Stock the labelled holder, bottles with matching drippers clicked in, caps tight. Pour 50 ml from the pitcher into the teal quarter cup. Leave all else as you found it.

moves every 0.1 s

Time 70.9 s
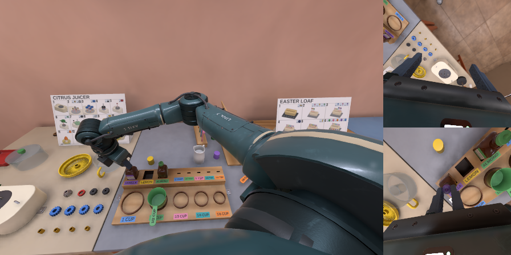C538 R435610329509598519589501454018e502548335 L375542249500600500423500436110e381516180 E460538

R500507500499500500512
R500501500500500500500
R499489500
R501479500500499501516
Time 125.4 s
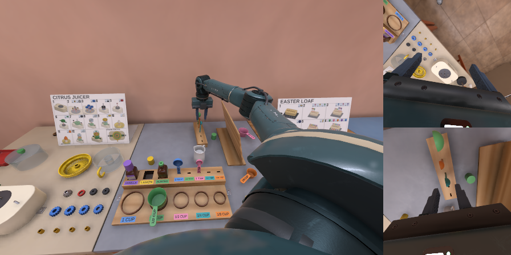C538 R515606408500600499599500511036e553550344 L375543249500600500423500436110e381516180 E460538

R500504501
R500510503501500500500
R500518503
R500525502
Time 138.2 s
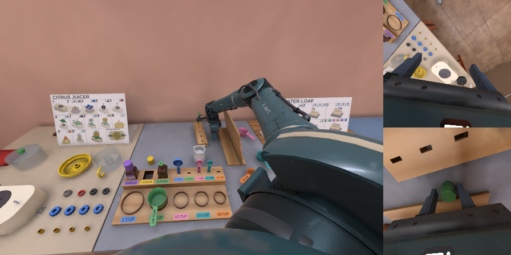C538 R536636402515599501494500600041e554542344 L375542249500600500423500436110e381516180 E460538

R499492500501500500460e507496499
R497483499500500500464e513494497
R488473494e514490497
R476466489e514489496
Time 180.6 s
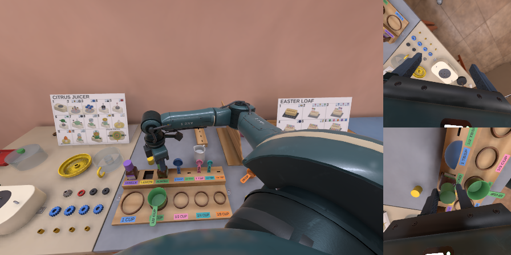C538 R469613331500600500549500413040e543560343 L375542249500600500423500436110e381516180 E460538

R500500500500478500500
R500500500500461500500
R500500500500453500500
R500500500500452501500
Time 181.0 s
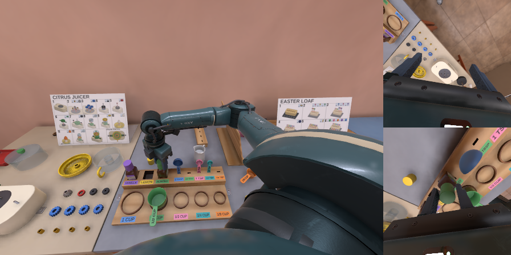C538 R469613331500600500583500445040e543559343 L375542249500600500423500436110e381516180 E460538

R500500500500451501500
R500500500500451500500
R500500500500451500500
R500500500500452501500
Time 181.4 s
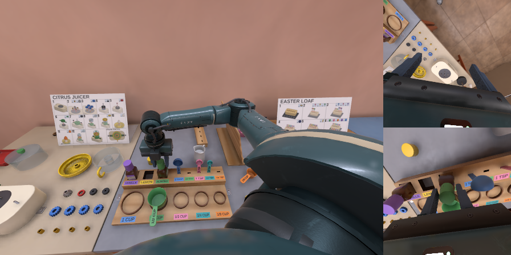C538 R469613331500600500599500514040e543558343 L375542249500600500423500436110e381516180 E460538

R500500500500452501500
R500500500501451501500
R500500500501451500500
R500500500500451500500
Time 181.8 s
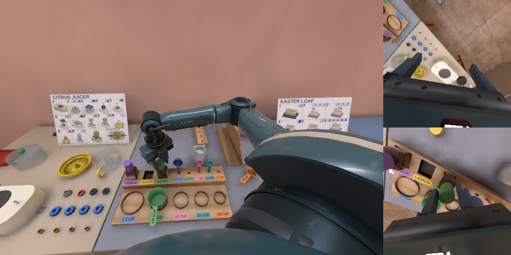C538 R469613331500600500566500575040e543556343 L375542249500600500423500436110e381516180 E460538

R500500500500451500500
R500500500500452501500
R500500500500452501500
R500501500500466500500
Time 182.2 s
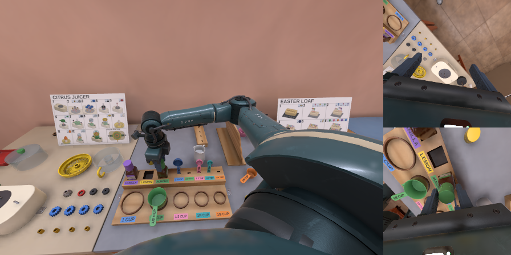C538 R469613331499600500500500600040e543555344 L375542249500600500423500436110e381516180 E460538

R500501500500485500460
R500501500
R500501500
hold
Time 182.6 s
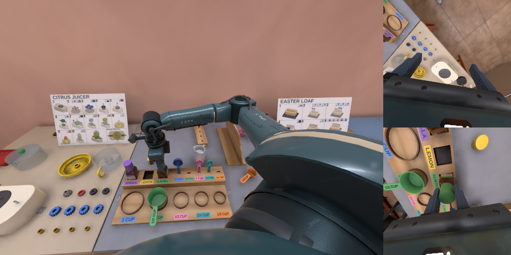C538 R469613331499600500487500599030e543555344 L375542249500600500423500436110e381516180 E460538

R500502500
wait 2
R500503500
hold
R500502500500514500500
R500502500499533499500
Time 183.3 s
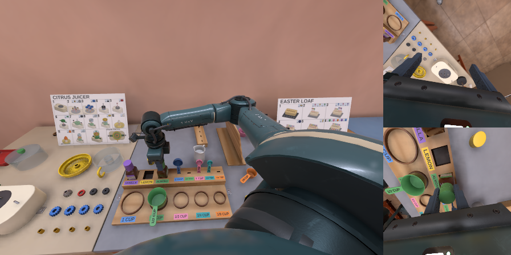C538 R469613331500600500501500600030e543555344 L375542249500600500423500436110e381516180 E460538

R500503500499545499500
R500502500500548500500
R500502500500548500500
R500502500499549500500
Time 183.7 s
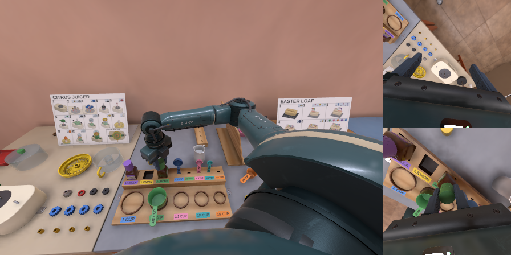C538 R469613331500600500564500577030e543557343 L375542249500600500423500436110e381516180 E460538

R500502500499549500500
R500502500500549500500
R500502500500549500500
R500502500499549500500
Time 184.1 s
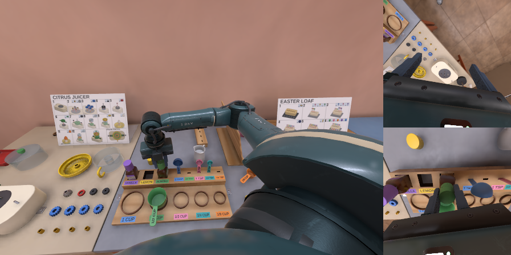C538 R469613331500600501599500517031e543560343 L375542249500600500423500436110e381516180 E460538

R500502501499549500500
R500500500500498500500
hold
hold
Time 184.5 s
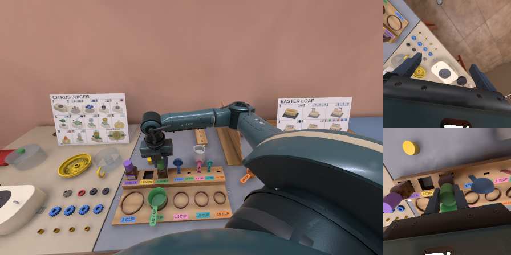C538 R469613331500600501599500510030e543561342 L375542249500600500423500436110e381516180 E460538

hold
hold
R500500500500500500510
hold
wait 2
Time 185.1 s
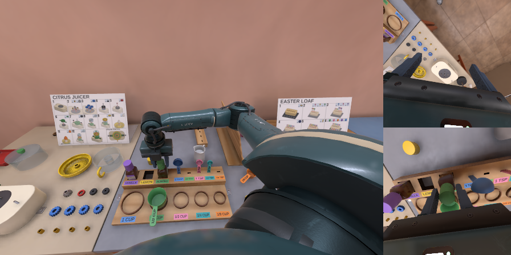C538 R469613331500600501599500510040e543561342 L375542249500600500423500436110e381516180 E460538

hold
R500497500
R500492500
R500484500
R500477501500500500494
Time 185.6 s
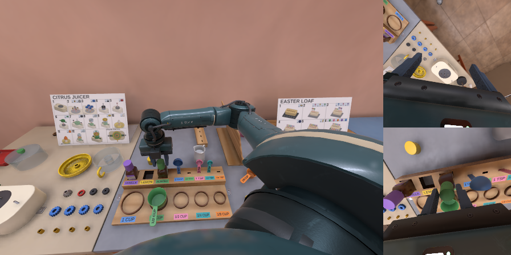C538 R469610331500600500599500510040e543559343 L375542249500600500423500436110e381516180 E460538

R508477516
R518483537501500500500
R527492553503500500500
R531499560504500500500
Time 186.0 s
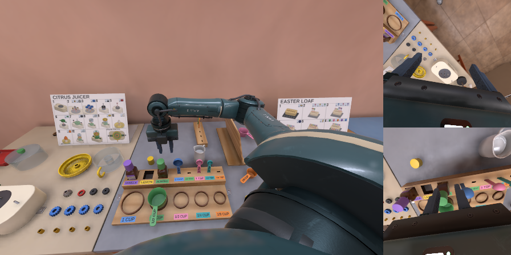C538 R475602344500600502599500510034e551555343 L375542249500600500423500436110e381516180 E460538

R532503562504500500500
R532505563505500500500
R531505564506500501500
R532505564506500501500
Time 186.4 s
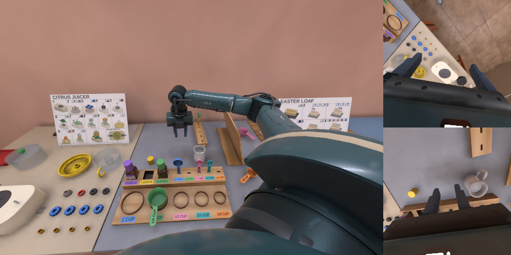C538 R489604371499600509599500510034e561553342 L375542249500600500423500436110e381516180 E460538

R532504563505500500500
R531503563505500500500e502495500
R530502562505500501500e496496502
R530502560505500501500e491497503
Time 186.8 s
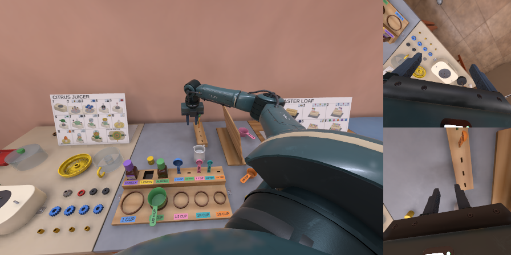C538 R503605398498599515599500510034e562551342 L375542249500600500423500436110e381516180 E460538

R526501553504500500500
R521500544504500500500
R514500532
R509500522
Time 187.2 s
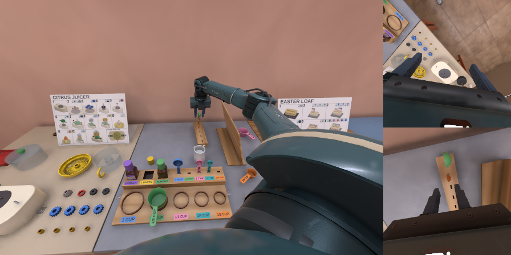C538 R513606416498598519599500510034e555551343 L375543249500600500423500436110e381516180 E460538

R504500512
hold
hold
hold
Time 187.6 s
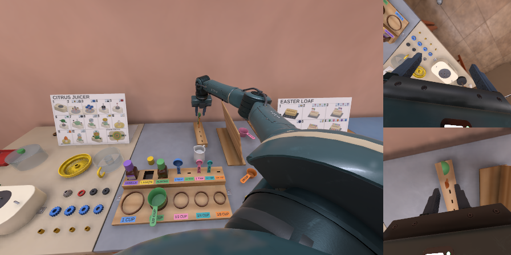C538 R514606420498598519599500511034e553551344 L375543249500600500423500436110e381516180 E460538

hold
R499508501
R499516502
R499523502500499500500
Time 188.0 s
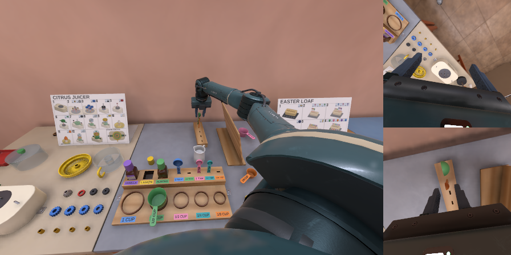C538 R513609420498598519599500510034e552552344 L375543249500600500423500436110e381516180 E460538

R500525503
R500521502
R499514501
R500507501
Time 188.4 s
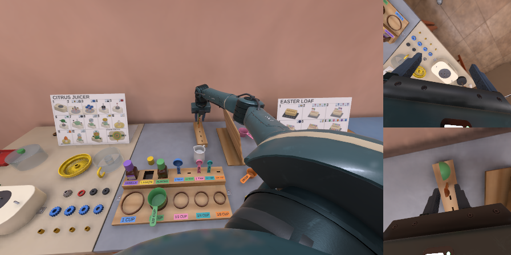C538 R513618421498598520599500511034e549556343 L375543249500600500423500436110e381516180 E460538

R500503500
R500500500
hold
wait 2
R500500500500500500466
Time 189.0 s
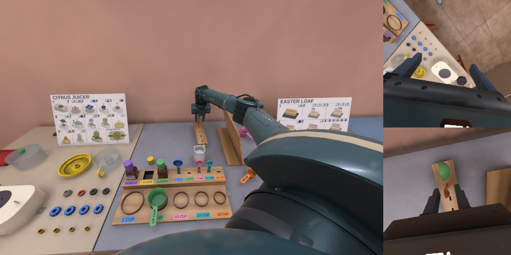C538 R513618421498598520599500511034e548556343 L375543249500600500423500436110e381516180 E460538

hold
hold
hold
hold
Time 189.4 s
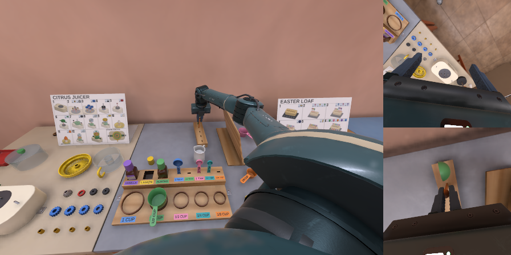C538 R513618421498598520599500511010e548556343 L375543249500600500423500436110e381516180 E460538

hold
R500497500
R500492500
R500484500
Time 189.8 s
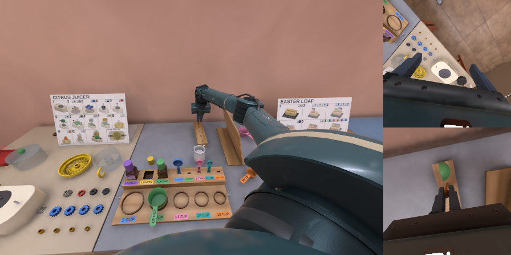C538 R513617421498598520599500511010e549555343 L375543249500600500423500436110e381516180 E460538

R500476500
R501471493500497500500
R504469478500492500500
R508470465500487500500
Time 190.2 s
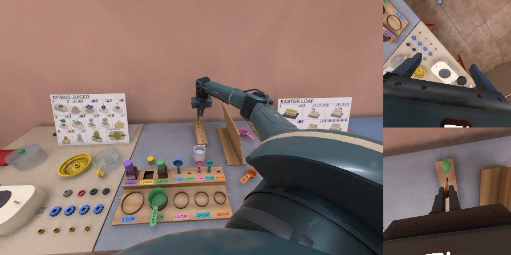C538 R514605417497598520599500517010e557551343 L375543249500600500423500436110e382516180 E460538

R510475453500479500500
R510481443499473500500
R512486437499468500500
R512490434498464500500
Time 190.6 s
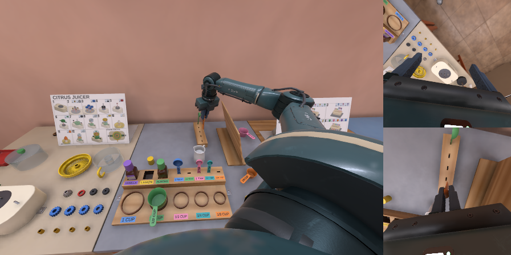C538 R519597394490598519586499551010e580547334 L375543249500600500423500436110e381516180 E460538

R512495434498461500500
R512498435499460500500
R513502434499461500500
R513505433499462500500
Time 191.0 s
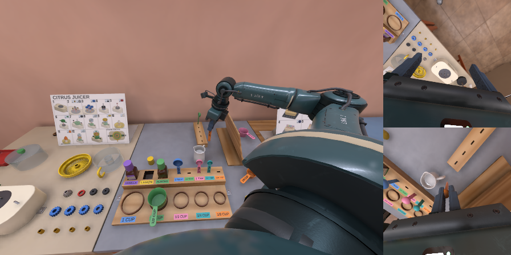C538 R524596367483598511545499589010e598541321 L375543249500600500423500436110e381516180 E460538

R513510435498466500500
R512514439498471500500e522489471
R510516449499478500500e516494476
R508517461499485500500e511494482
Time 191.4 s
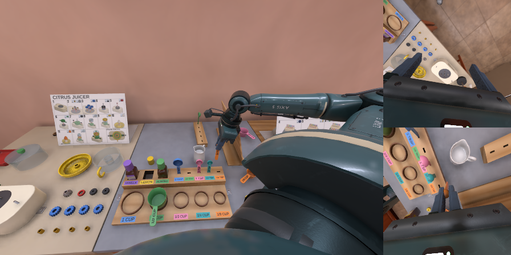C538 R529601342481598502505499600010e607536309 L375542249500600500423500436110e381516180 E460538

R505517475499491500500
R503515487499495500500
R501508495
R500503499500499500500
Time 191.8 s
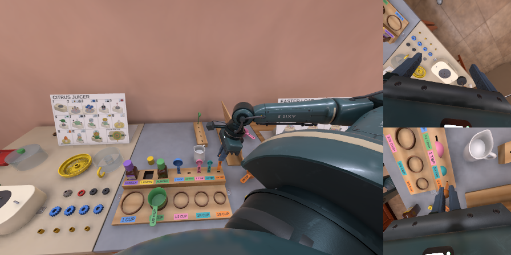C538 R530606335480598499496500600010e609535306 L375542249500600500423500436110e381516180 E460538

hold
hold
hold
R501502500
R501504499
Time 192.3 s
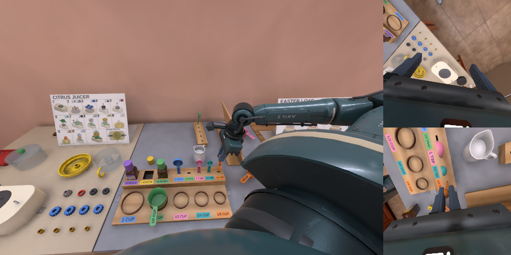C538 R531607335481598499495500600010e608535307 L375542249500600500423500436110e381516180 E460538

R501505499499500500500
R500505500
R499504500
R500503500
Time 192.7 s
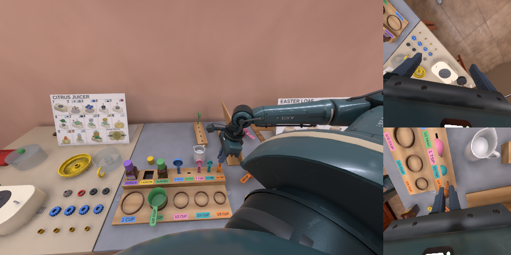C538 R531609335481598498495501600010e608535307 L375542249500600500423500436110e381516180 E460538

R500503500
R500505500
R500506500
R500506500
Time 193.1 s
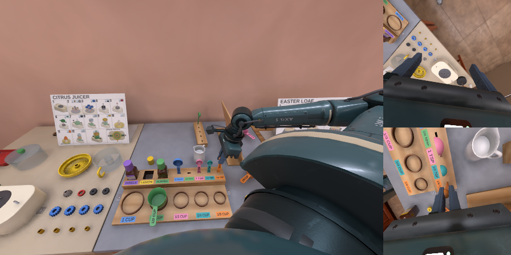C538 R531611335481598498495501600010e608535308 L375542249500600500423500436110e381516180 E460538

R500505500
R500505500
R500506500
R500506500
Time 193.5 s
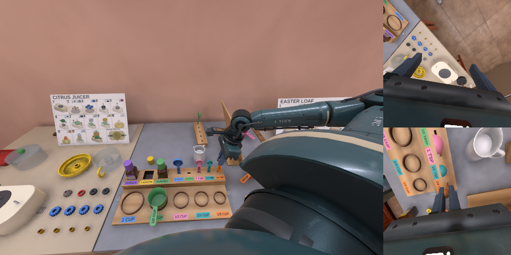C538 R531613335481598498495501600010e607535309 L375542249500600500423500436110e381516180 E460538

R500506500
R500506500
R500505500
R500504500
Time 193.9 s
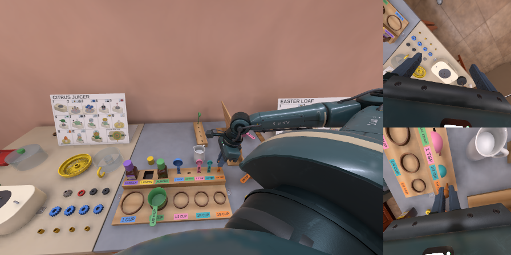C538 R531616335481598498495501600010e607536309 L375542249500600500423500436110e381516180 E460538

R500504500
R500504500
R500504500
R500500500
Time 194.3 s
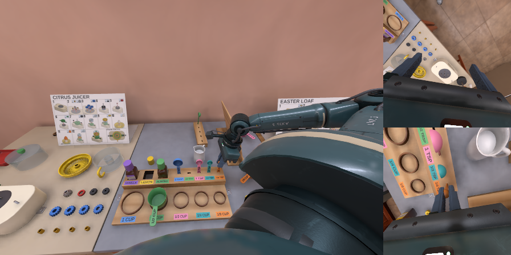C538 R531617335481598498495501600010e607536310 L375542249500600500423500436110e381516180 E460538

hold
hold
hold
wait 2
R500500500500500500512
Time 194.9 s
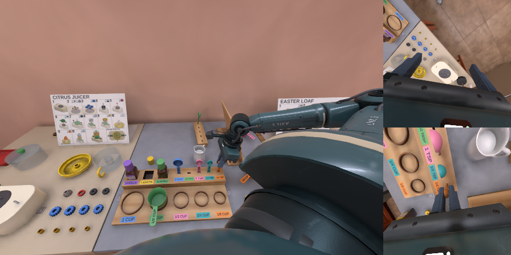C538 R531617335481598498495501600010e607536310 L375542249500600500423500436110e381516180 E460538

hold
hold
hold
R500497500
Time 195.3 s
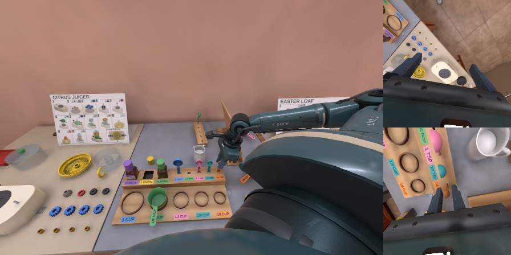C538 R531617335481598498495501600022e607536310 L375542249500600500423500436110e381516180 E460538

R501484500
R503469501500499500540
R505455501500498500540
R506445500500497501540
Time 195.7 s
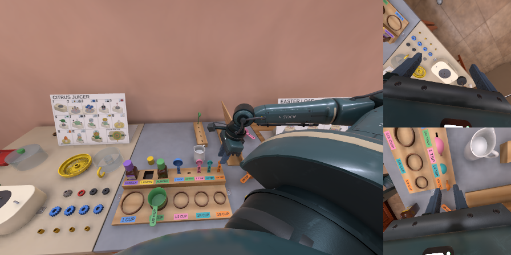C538 R532605335480598498494500600032e609534305 L375542249500600500423500436110e381516180 E460538

R509439501500497502532
R516439501499496503500e512500476
R530446502499494504500e514502468
R545459503499493504500
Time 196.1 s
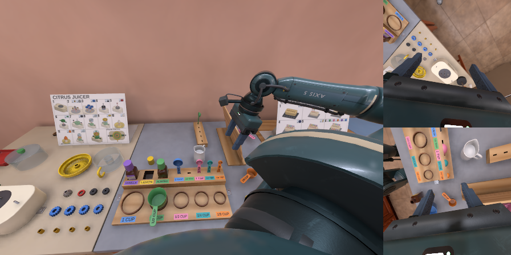C538 R539580335476597497487500599064e614533294 L375543249500600500423500436110e382516180 E460538

R556480503499493504500
R560501503499493504500
R555524503499493505500
R546542502499493505500e503508476
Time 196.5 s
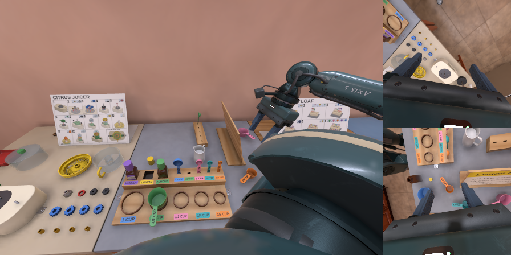C538 R563579336470595493477500597064e618533276 L375543249500600500423500436110e381516180 E460538

R532555502499493504500e502510489
R520561501499494503500e501509499
R510562500499495502500e500509508
R505559499499496502500
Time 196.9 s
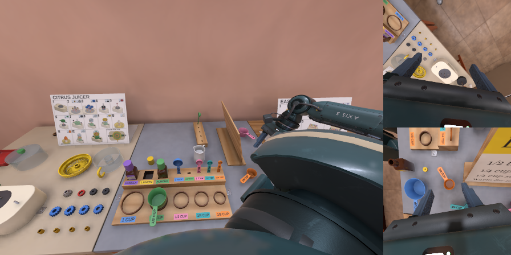C538 R573604337465593488468500595064e619537275 L375543249500600500423500436110e381516180 E460538

R502550499500497502500
R501539500500498501500
R500527500
R500517500
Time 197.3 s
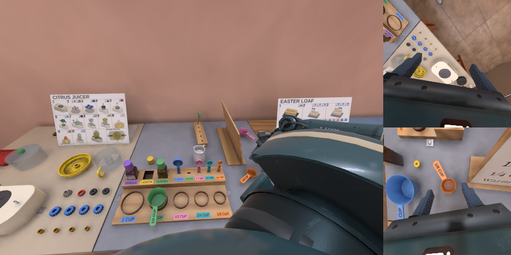C538 R573622336464592486465500594064e618539280 L375542249500600500423500436110e381516180 E460538

R500508500500500500500
hold
R500500500
hold
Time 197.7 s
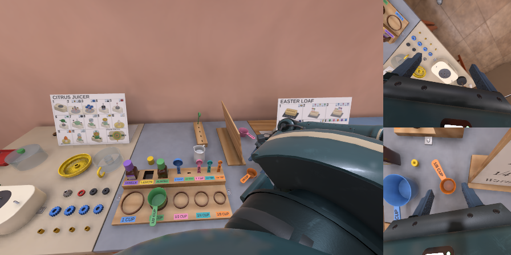C538 R573624336464592486465500594064e618539281 L375542249500600500423500436110e381516180 E460538

R500502500e501505498
R499508499e500505501
R498516499
R496523498500499500500
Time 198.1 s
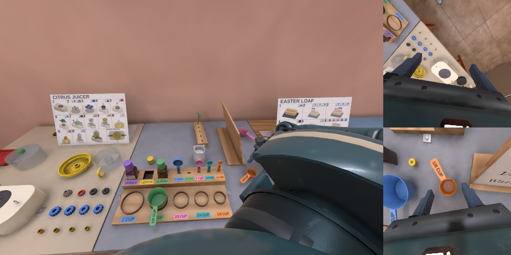C538 R572628336464592486465500594064e618541282 L375542249500600500423500436110e381516180 E460538

R495525498
R496521499
R498514499
R499507499
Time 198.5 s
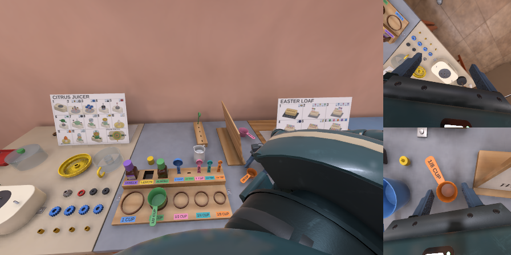C538 R571636336464592486464500593064e617542287 L375542249500600500423500436110e381516180 E460538

hold
hold
R500500500501500500460
R500500500500500500460
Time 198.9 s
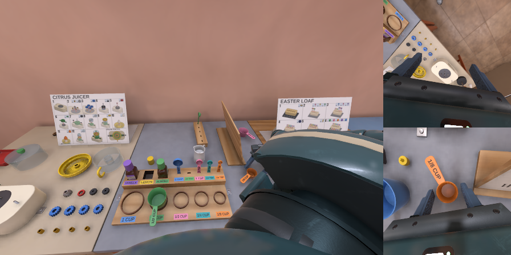C538 R571636335464592487464499593056e617542287 L375542249500600500423500436110e381516180 E460538

R500500500500500500460
R500500501500500500460
R501500500500500500460
R500500500500500500490
R500500500500500500490
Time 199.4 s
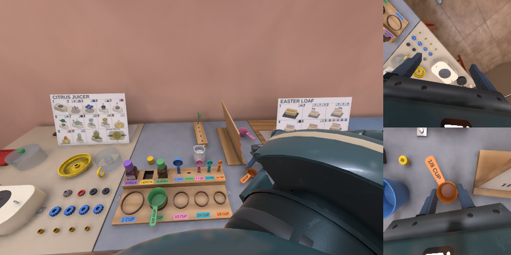C538 R571636336464592486464500593044e617542287 L375542249500600500423500436110e381516180 E460538

R500494500500500500490
R500486500e502500491
R500472499500498500500e504498486
R499457500500495500500e503493484 Le500500500
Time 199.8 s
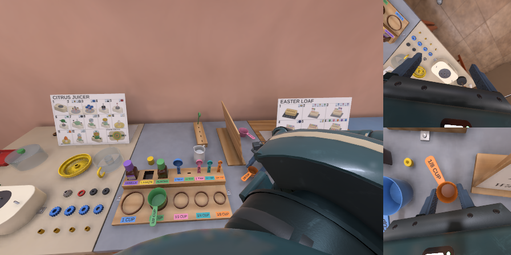C538 R571630336464592486463500593044e618541284 L375543249500600500423500436110e381516180 E460538

R499445498500491500500e502490484
R497436497500487500500e502491487 Le501498499
R493433494499483500500e501493492
R487434489499481500500e500495498
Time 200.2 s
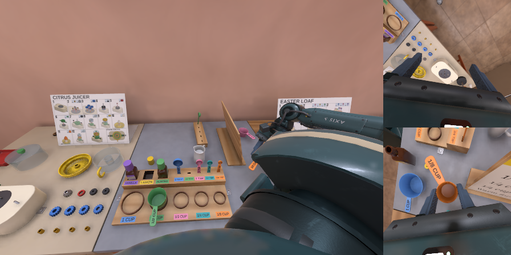C538 R570604334467592481448499585044e619537278 L375542249500600500423500436110e382516180 E460538

R473445482499479500500e499496506
R458462473499478500500e498501515
R449486467499477500500
R447509466499477501500
